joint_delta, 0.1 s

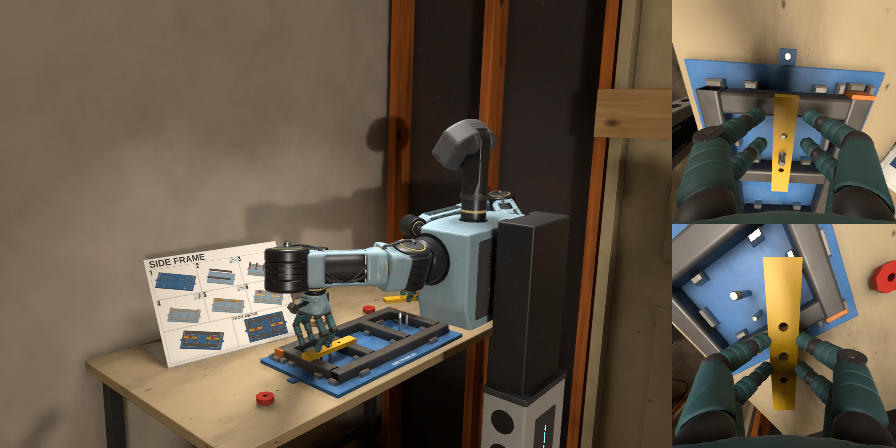R joints 105 61 -109 128 -88 81 -85, 376 -203 955, 0 -1 -100, 88 -48 0, 23, tips 18 -20 130, 19 19 131, -19 19 131, -19 -20 131. L joints 104 71 -113 132 -93 79 63, 359 238 935, 0 -1 -100, 100 5 0, 38, tips 18 27 131, 19 -27 131, -19 -27 131, -19 27 131. Torso joints 705. Base. Camera -682 1265 1531, 67 -71 -19, -73 -69 1

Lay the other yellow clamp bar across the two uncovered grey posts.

R483406522503506487411485t500524489i500465480m500464480r500536480 L505621499497485533402501t500501500i500500500m500499500r500500500 B500500500
